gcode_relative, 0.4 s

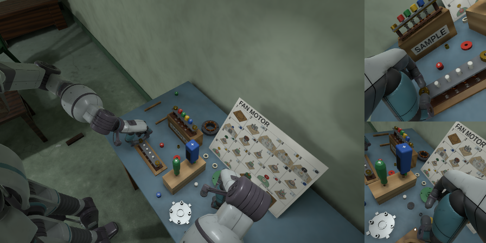R 534 -360 201, -30 7 -95, 77 61 -20, 8, tips 24 38 133, 26 78 136, 9 54 92. L 447 92 50, 1 1 -100, -100 -6 -1, 6, tips 25 -38 133, 27 -74 135, 9 -56 87. Base. Camera 286 -554 999, 32 53 -79, 84 -55 -2

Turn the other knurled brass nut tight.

T2 G91 G1 X0.0 Y0.0 Z0.0 A0.0 B0.0 C0.0 S0.0
T2 M100 (thumb) -5.7 -2.7 0.2
T2 M100 (index) 5.6 2.2 -0.1
